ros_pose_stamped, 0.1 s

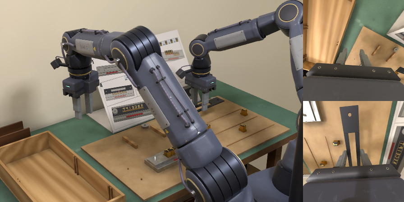R 540 -188 78, 0 0 -100, 100 3 0, 40. L 578 253 177, 0 0 -100, 34 -94 0, 38. Base. Camera -537 820 803, 73 -53 -43, -60 -80 -2
right_pose: {position: {x: 0.5399, y: -0.1882, z: 0.0776}, orientation: {x: 0.696, y: 0.718, z: 0.000, w: 0.001}}
right_gripper: {position: 0.0396}
left_pose: {position: {x: 0.5784, y: 0.2531, z: 0.1771}, orientation: {x: -0.985, y: -0.173, z: 0.002, w: 0.002}}
left_gripper: {position: 0.0381}
base: {forward: 0.0000, left: 0.0000, turn_left: 0.000}

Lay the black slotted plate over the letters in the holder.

right_pose: {position: {x: 0.5075, y: -0.1405, z: 0.0789}, orientation: {x: 0.699, y: 0.715, z: 0.000, w: 0.001}}
right_gripper: {position: 0.0291}
left_pose: {position: {x: 0.5784, y: 0.2535, z: 0.1770}, orientation: {x: -0.985, y: -0.173, z: 0.001, w: 0.001}}
base: {forward: -0.0001, left: 0.0001, turn_left: 0.000}
